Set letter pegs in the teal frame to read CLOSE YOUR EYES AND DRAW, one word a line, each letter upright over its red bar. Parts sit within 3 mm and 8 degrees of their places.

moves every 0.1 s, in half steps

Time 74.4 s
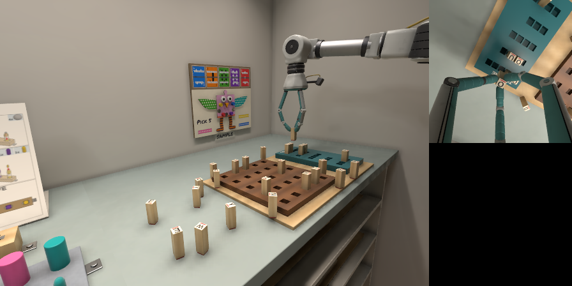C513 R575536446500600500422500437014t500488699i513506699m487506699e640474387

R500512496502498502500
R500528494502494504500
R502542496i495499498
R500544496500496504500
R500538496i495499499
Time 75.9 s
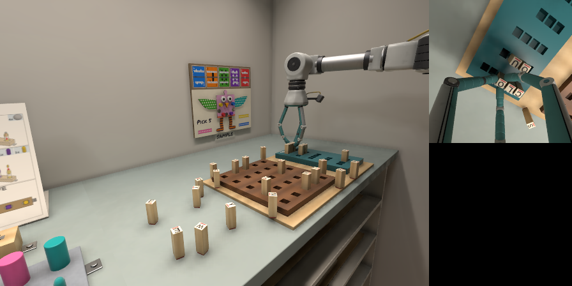C513 R574550446498600501424499435014t500488699i513507699m487506699e644480387

Rt500501500i499500500m501500500
Rt500499500i501500500m499500500
Rt500498500i501501500m499501500
Rt500497500i502501500m498501500
R500498496t500497500i502502500m498502500
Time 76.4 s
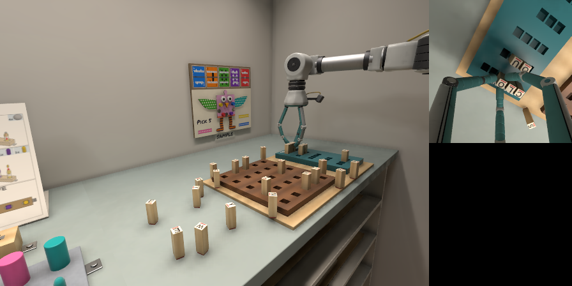C513 R575550446498600501424499435018t500486699i514508699m486507700e643481387

Rt500496500i503502500m497502500
Rt500496500i501501500
R498486496i501501500m499501500
R498466496m500501500
R485452485500488500500e490478501
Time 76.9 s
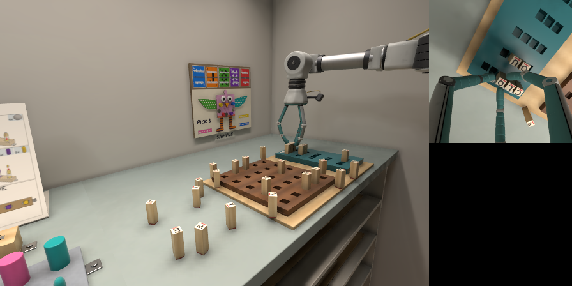C513 R574548446498600501424499435025t500481699i517510699m483509700e643480387

R465448466500468500500t500499501
R436460445500442500500
R410476422500418498500
R391488408500402498500
R382494400500394498500
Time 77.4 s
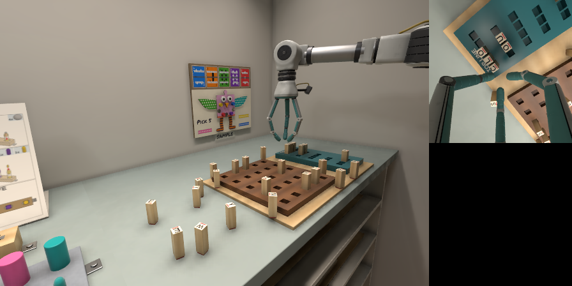C513 R559542434499600500462499407026t500480700i517510699m483509700e638476387

R380496397500392500500
R380496397500392500500
R380498397500392500500
R380498397500392500500
R380498397500392500500e410496497
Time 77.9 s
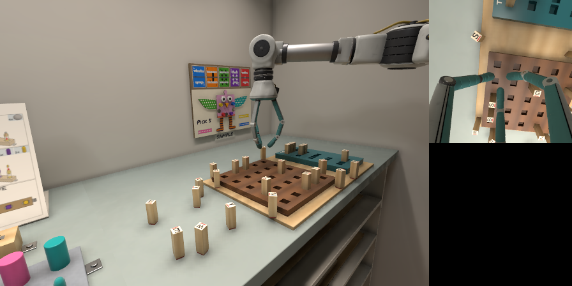C513 R535542414500600499536499407026t500480700i517510699m483509700e622476389

R382498396500392500500
R382498396502390500500
R382500396502390500500
R382504398500392502500
R382510398500394502500
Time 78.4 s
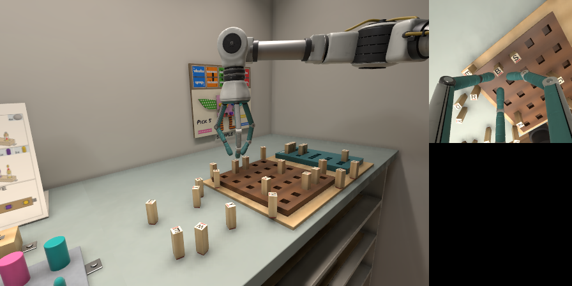C513 R511543394500600500591499458026t500480700i517510699m483509700e601475386

R395512410500404502500
R416514426500422500500
R444508450500448500500
R472504472500472502500
hold
